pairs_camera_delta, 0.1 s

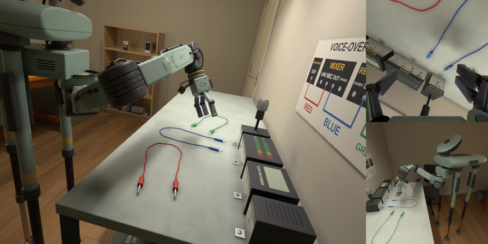R 99 -22 804, 31 95 10, -20 -3 98, 120. Base. Camera 381, 14 -92 -36

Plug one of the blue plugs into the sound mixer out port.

position x=-11 y=+12 z=-3 rotation rx=+6.4 ry=+8.7 rz=+10.8 | base forward=+0 left=+0 turn_left=+0.0
